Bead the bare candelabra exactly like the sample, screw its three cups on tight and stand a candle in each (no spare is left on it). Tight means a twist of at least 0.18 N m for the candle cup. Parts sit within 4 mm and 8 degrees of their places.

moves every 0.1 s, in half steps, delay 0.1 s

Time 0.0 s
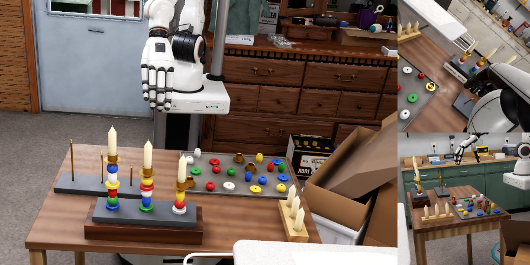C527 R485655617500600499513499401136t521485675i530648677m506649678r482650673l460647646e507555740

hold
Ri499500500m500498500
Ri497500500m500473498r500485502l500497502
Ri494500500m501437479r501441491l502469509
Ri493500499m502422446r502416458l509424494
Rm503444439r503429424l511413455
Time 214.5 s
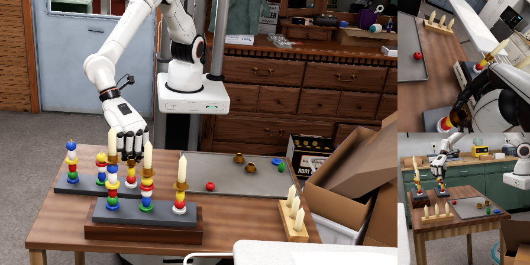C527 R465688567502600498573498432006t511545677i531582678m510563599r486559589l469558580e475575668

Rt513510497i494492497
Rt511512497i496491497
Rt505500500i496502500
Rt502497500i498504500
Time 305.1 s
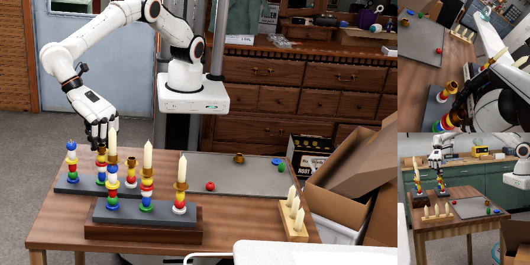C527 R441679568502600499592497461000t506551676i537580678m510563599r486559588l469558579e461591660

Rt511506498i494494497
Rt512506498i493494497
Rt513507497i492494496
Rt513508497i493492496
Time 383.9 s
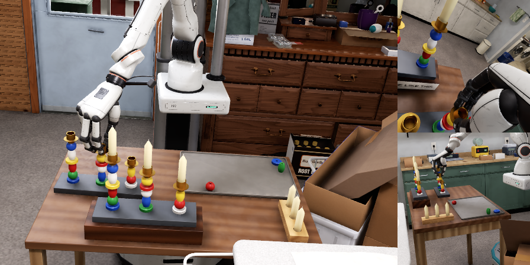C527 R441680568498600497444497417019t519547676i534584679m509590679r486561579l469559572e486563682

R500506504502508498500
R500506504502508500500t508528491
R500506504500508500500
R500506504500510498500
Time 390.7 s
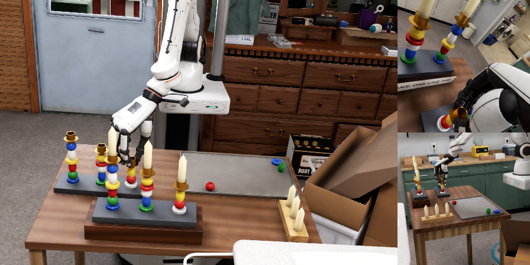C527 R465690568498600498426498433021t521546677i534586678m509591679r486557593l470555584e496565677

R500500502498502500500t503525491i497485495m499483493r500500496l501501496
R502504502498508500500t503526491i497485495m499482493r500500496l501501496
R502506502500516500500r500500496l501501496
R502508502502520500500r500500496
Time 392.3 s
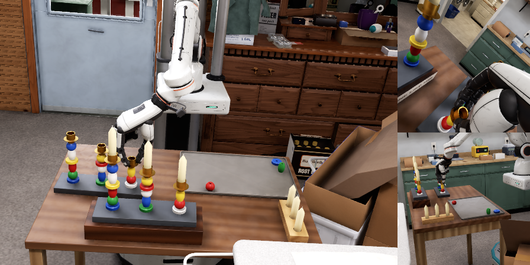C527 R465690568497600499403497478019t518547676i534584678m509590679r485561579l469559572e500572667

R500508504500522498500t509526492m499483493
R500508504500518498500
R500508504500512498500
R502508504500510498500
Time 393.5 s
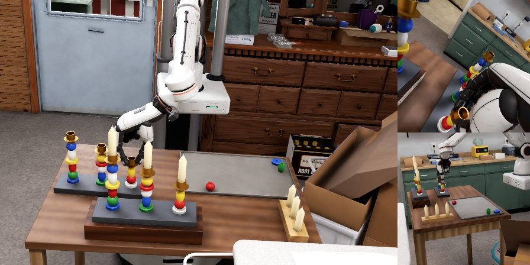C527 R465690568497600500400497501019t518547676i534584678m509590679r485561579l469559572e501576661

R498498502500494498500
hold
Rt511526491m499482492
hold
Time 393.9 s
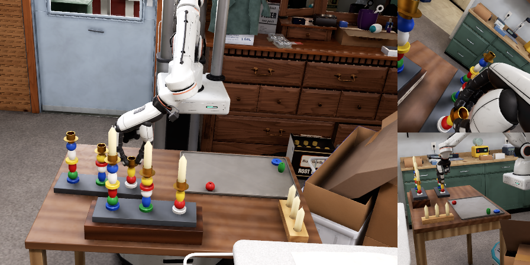C527 R465690568498600500400498498019t519546676i534584678m509590679r485561579l469559572e500575662

Rt506515496i498492497m500490496
R500496502t500501500i500499500m500499500
Rt500499500i500501500m500501500
R500494502t500498500i500502500m500502500
R500494502t501498500i500503500m500503500
R500492502t501498500i500503500m500503500
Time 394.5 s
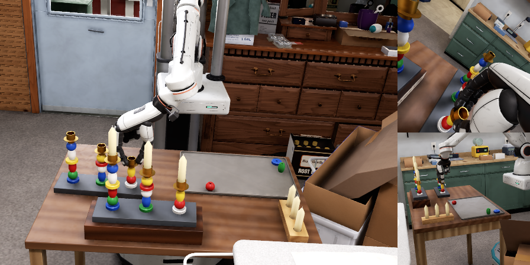C527 R465690568498600500400498498023t519544676i534586678m509592680r485561579l469559572e500575663

Rt500497500i500504500m500503500
R500496502t500498500i500504500m500501500r500499502l500499502
R500488502t501499500i500504500m500499499
R500468502t502500500i500502500m500498499r501497508l500499506
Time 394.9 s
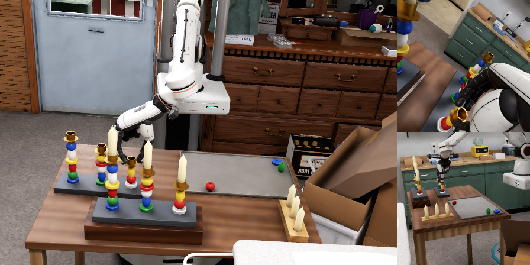C527 R465689568498600500400498498030t519541676i534590678m509594679r485560580l469558573e500575663

R504442500m500498499r501498505l501496506
R516416500500498500500r501496506l501498508
R541418497500494500500r500497505
R575450494500488500500l501501504
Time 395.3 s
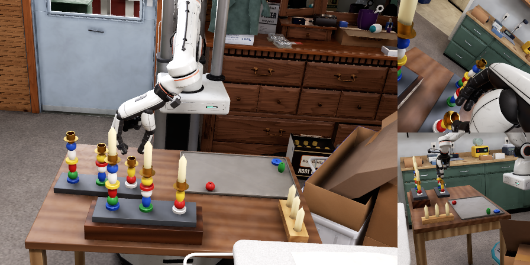C527 R468674567498600499400498497029t521542676i534592678m509592678r487556588l469555581e502570669

R600488491502484500500l501500503
R610508490502482500500r500501502
R608514490500482500500
R608516490498482500500r500501502
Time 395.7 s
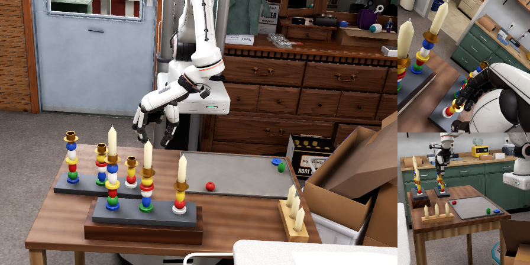C527 R489672565497600500401497485029t521542676i534592678m509592678r486556592l470556584e510571669

R610516490500482498500r499501502
R608516490500484498500
R606516490500484498500
R606516490500482498500
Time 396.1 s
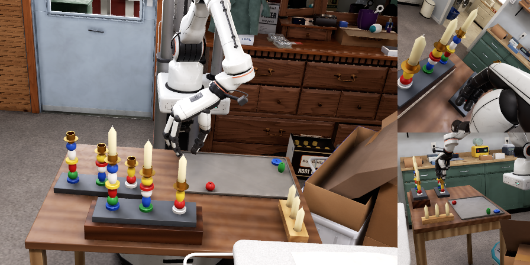C527 R513676562496600499404496473029t521542676i534592678m509592678r486557594l470556585e519574667

R606516492500482498500
R606516492498482498500
R606516490498482498500
R608516490500482498500
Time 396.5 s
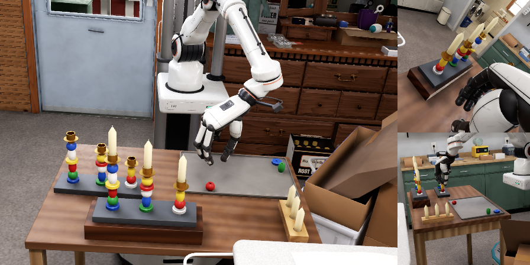C527 R537679559496600499408496460029t521542676i534592678m509592678r486557594l470556585e529579664

R608516490500482498500
R606516490498482496500
R604516490498484496500
R606514490498482498500
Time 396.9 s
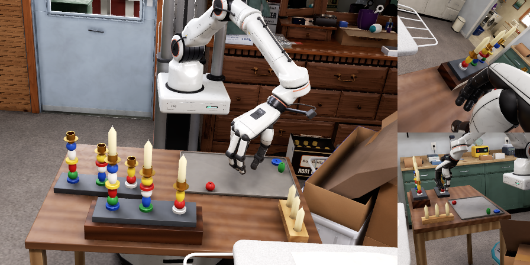C527 R561683557497600499415497448029t521542676i534592678m509592678r486557594l470556585e539588662

R606514490498482498500
R604514490498484498500
R592514490500484498500
R571512492500486498500
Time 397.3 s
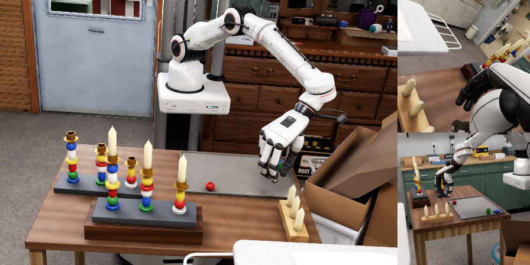C527 R587687554496600499423496437029t521542676i534592678m509592678r486557594l470556585e550601659

R545506495
R516500498
R500498500498498498500
hold
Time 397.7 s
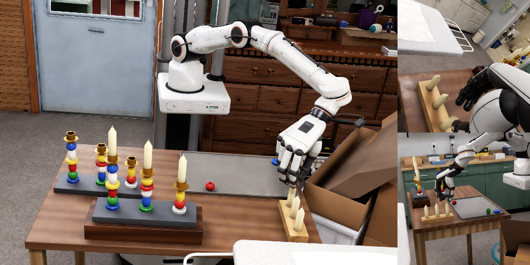C527 R593688553497600498425496434029t521542676i534592678m509592678r486557594l470556585e552606659

hold
R497522506500498498500
R497544510500498496500
R497552508
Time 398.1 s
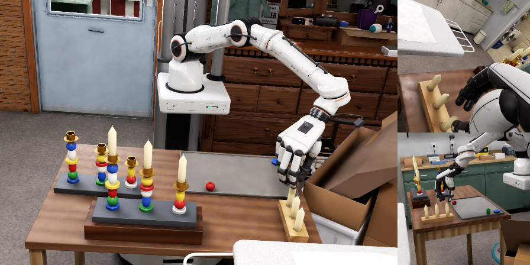C527 R593692554498600498426497433029t521542676i534592678m509592678r486557594l470556585e552605659

R500540504
R498524504
R498506502
R498496502
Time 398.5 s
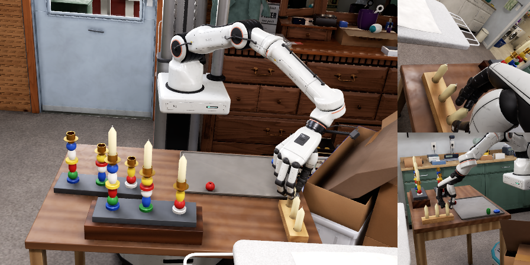C527 R593700554499600498426498433029t521542676i534592678m509592678r486557594l470556585e553607658

hold
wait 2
R496496502
hold
hold
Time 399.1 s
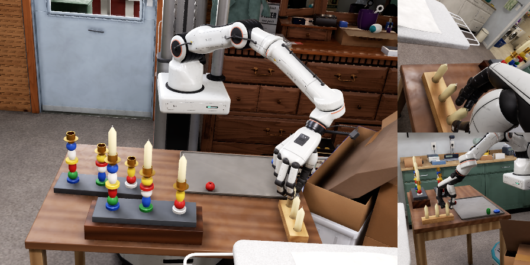C527 R593699554499600498426498433029t521542676i534592678m509592678r486557594l470556585e552607658

hold
Rt500504500i500494499m500494499
hold
Rt500504500i500494500m500495500
Rt500504500i500496500m500496500
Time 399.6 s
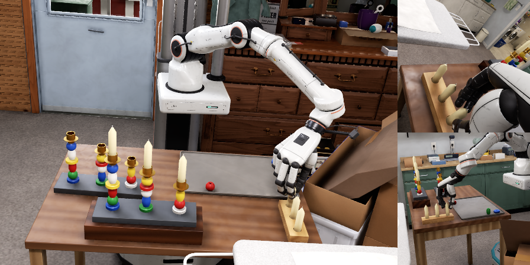C527 R593699554499600498426498433020t521545676i534586678m509587678r486557594l470556585e552607658

Rt500504500i500496500m500496500
Rt500504500i500495500m500495500
Rt500499500i500496500m500499500
Rt500499500i499495500m500501500
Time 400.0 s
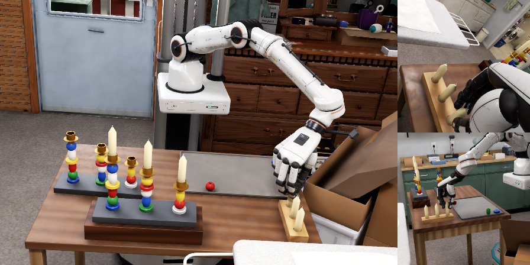C527 R593699554499600498426498433014t521547677i534581678m509583678r486557594l470556585e552607658

Rt501505499i499499499m500498499r500501499
Rt501511498i499499499m500496499r500501496l500501497
Rt501509498m500496499r500500496l501500496
Ri499497499r500500496l501501496
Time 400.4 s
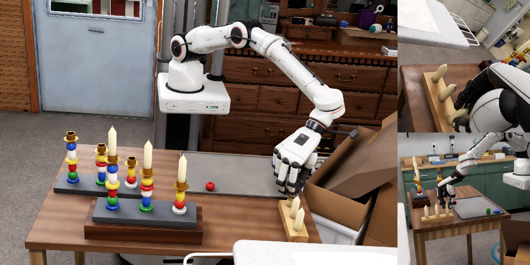C527 R593699554499600498426498433012t521549677i534582678m509584678r486557591l470556582e552607658

R498484502t500507498m500495498r500500496l501501496
R498460502r500501496
R484434502t500508498r500501496l501501497
R459420505r500501496l500501497
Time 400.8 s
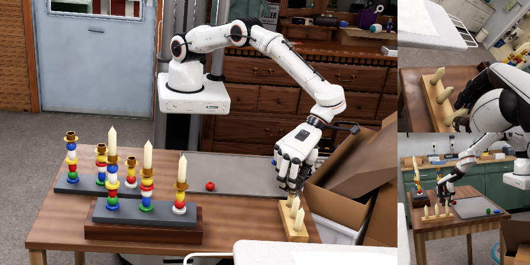C527 R591690554499600498426498433012t521549677i533581678m509583678r486558585l470558577e551603659

R433426506t500509497i500496498r500501496l500501497
R412444510t501510497i499495498m499494497r500501496l500501497
R400462513l500501497
R394468512i499496499r499502498l500501497
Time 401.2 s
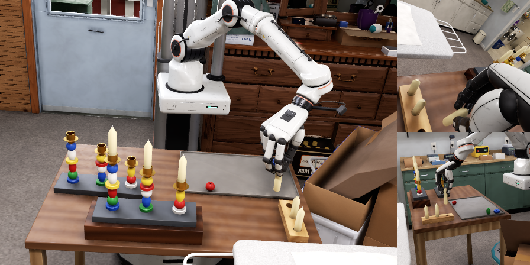C527 R572679557499600498426498433011t521549676i533581677m509583678r486559581l469559574e540586665

R394474512t500510497r499502498
R396476512
R394476512
R392476512
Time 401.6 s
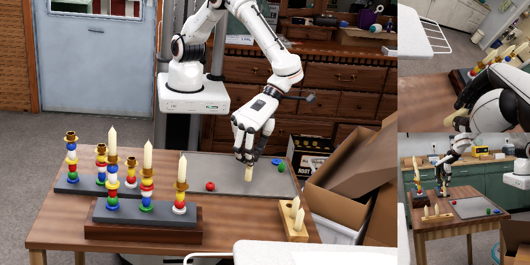C527 R551674559500600498426498433011t521549676i534581678m508583678r486560580l469560572e528574671

R394478512
R394480514
R394482514
R394484512502500502500
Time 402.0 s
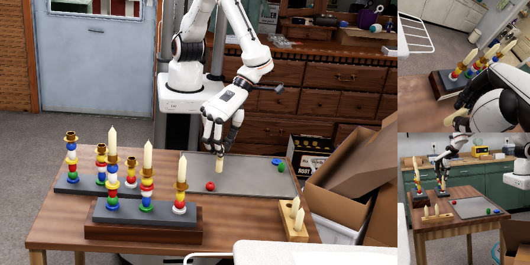C527 R528671562500600498426498433011t521549676i534581678m508583678r486560580l469560572e517566677

R392484512
R394486512
R392486514
R392488514
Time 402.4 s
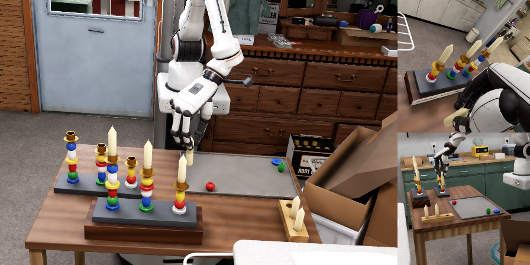C527 R505668564499600498426498433011t521549676i534581678m508583678r485560580l469560572e508562683

R392490514
R392490514
R394492512
R394492514
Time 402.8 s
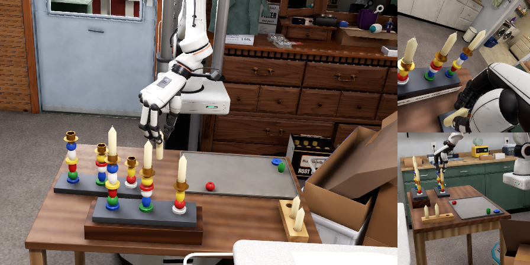C527 R481666567499600498426498433011t521549676i534581678m508583678r486560580l469560572e501560687

R406494513
R428494510
R459496505
R483498504
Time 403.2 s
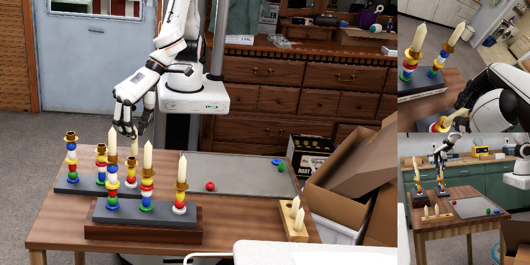C527 R465666568499600498426498433011t521549676i534581678m508583678r485560580l469560572e497559688

hold
R502498502
R502496502500500502500t499510497r500501499
R500498502
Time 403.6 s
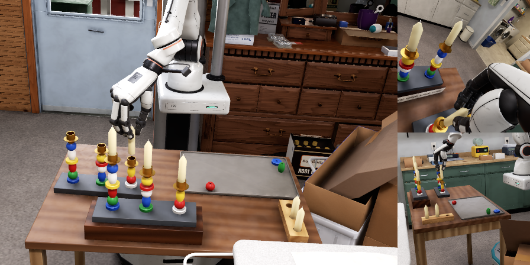C527 R465666569498600498426497433011t521550676i534581678m508583678r486560579l469560572e497559688

R500498502
hold
hold
R502498502
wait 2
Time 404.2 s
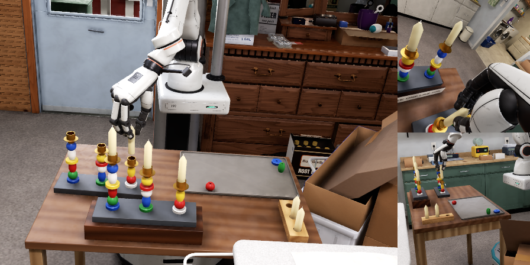C527 R465666569498600498426497433011t521550676i534581678m508583678r486561579l469560572e497559688

hold
R504506500500500502500
R506514501498500504500
R504516500
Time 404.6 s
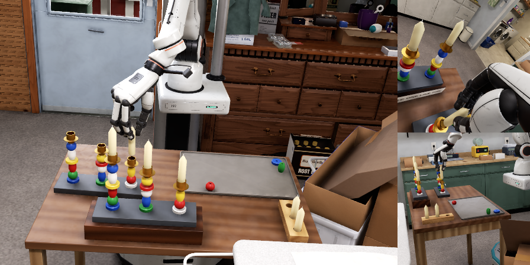C527 R466668568496600497426496433011t521550676i534581678m508583678r486561579l469560572e498560688

R502510502
R500508502
R500510502
R500512502
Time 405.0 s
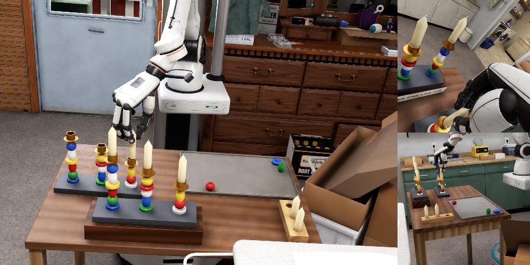C527 R466670568496600497426495433011t521550676i534581678m508583678r486561579l469560572e498560686

R500510502
hold
R500500502
hold
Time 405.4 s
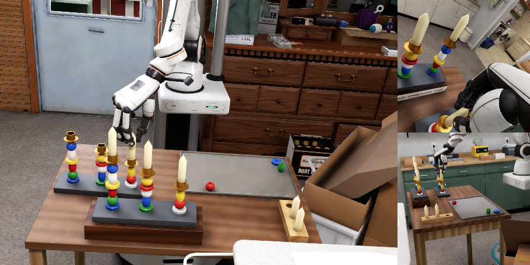C527 R466672568496600497426495433011t521550676i534581678m508583678r486561579l469560572e497560686

hold
R500504504
R500510504
R500510502
R500508500
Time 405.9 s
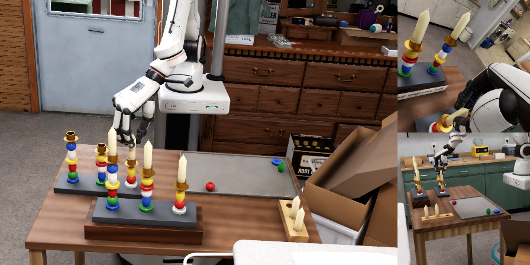C527 R466674568496600497426495433011t521550676i534581678m508583678r486561579l469560572e497561685

R500504502
hold
hold
R500496502t500505499i500498500m500497499
Rt499500500i500499500m500499500
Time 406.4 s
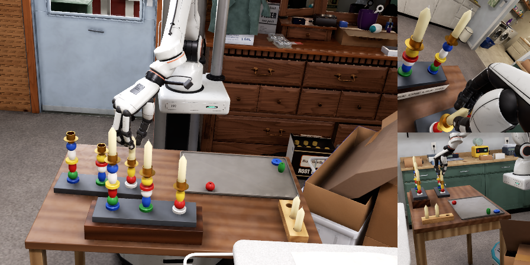C527 R466675568496600497426495433011t521550676i534581678m508583678r486561579l469560572e497561685

R500494502t500499500i500501500m500501500
R500492502t500499500i500502500m500502500
R500474502t500498500i500503500m500503500
R500450502t500498500i500503500m500503500
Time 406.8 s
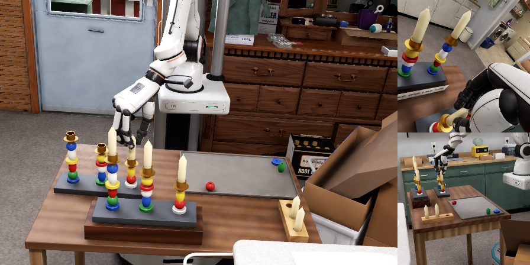C527 R466672568496600497426495433016t520547677i534583678m508586678r486561579l469560572e497560686

R500422502t500494500i500508500m500506500r500498505l501498505
R504408502t501495500l500498504
R523408497502492500500i500506500r500498510l501497508
R547428491502482500500r500499507l500499505
